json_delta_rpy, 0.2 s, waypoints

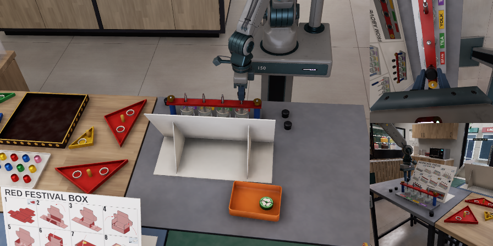R 456 -124 146, 0 0 -100, -100 -2 0, 28. Base. Camera 1677 3 1202, -69 -20 -69, -19 98 -10

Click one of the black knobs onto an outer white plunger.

{"arm": {"position": {"x": -0.7, "y": -0.5, "z": -0.1}, "grip": 0.42}, "base": {"forward": -0.1, "left": 0.0, "turn_left": 0.0}}
